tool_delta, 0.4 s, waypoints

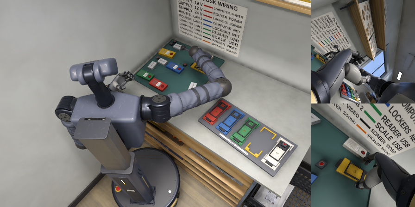R 153 1102 1087, 0 100 -1, 65 0 76, 68, tips 15 5 125, 24 88 126, 6 88 126, -10 41 66, -22 39 59. L -285 873 791, 72 -38 -59, -48 34 -81, 52, tips 15 -14 124, 21 -80 125, 4 -80 125, -12 -81 122, -27 -83 109. Base. Camera 1154, -12 80 58, 99 15 0

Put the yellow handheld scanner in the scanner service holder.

R501500532500501499501t500500500i500500500m500500500r500500500l500500500 L500500500t500501500i500500500m500500500r500500500l499499501 B500500500
